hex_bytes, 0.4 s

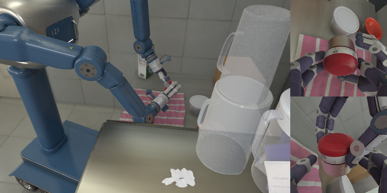R 140 623 855, 61 -4 79, 34 -89 -31, 79, tips 0 -51 146, 12 46 147, -12 46 147. L 122 612 876, 55 74 -39, -9 -41 -91, 53, tips 0 39 145, 12 -32 147, -12 -30 146. Camera 717, 0 61 79, 100 -1 0

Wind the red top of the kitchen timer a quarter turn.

8067FF82180080080091880088180080079F80080079F800800800800800800800B24800800800800800800800800800
